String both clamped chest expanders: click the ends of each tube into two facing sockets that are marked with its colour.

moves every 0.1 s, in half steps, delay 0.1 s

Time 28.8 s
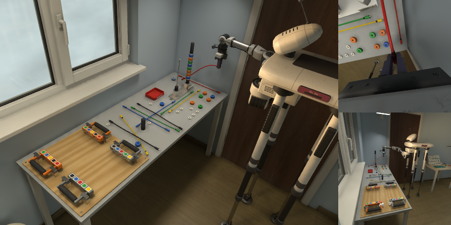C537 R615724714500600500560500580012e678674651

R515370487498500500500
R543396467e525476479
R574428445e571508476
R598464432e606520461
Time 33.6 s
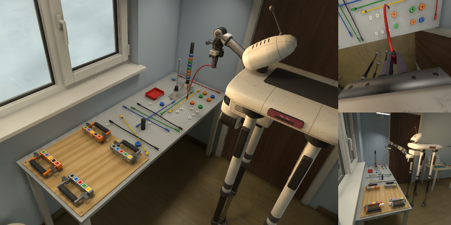C537 R587697643500600500559500581012e646677586

B507549501
B508549501
B508549501
B507548501
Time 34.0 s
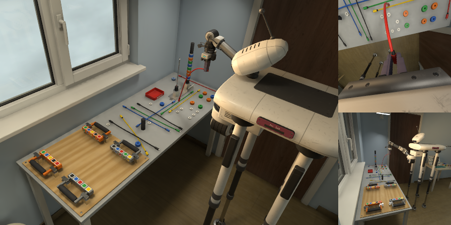C537 R574697630500600500559500581012e635677576

B507547501
B507546501
B507546500
B506544500
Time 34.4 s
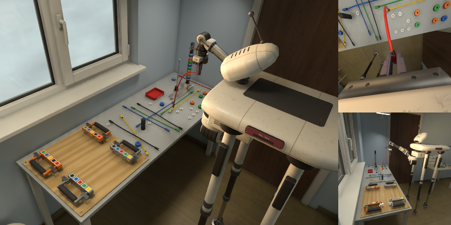C537 R560697616500600500559500581012e621677562

B506543501
B506541501
B506539501
B506537500
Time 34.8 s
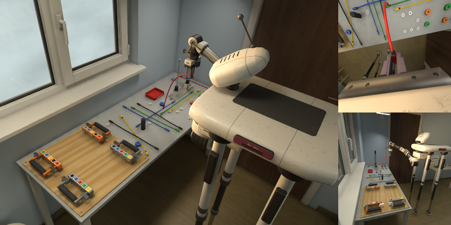C537 R547697604500600500559500581012e608677550

B505535500
B505533500
B504530501
B504528501
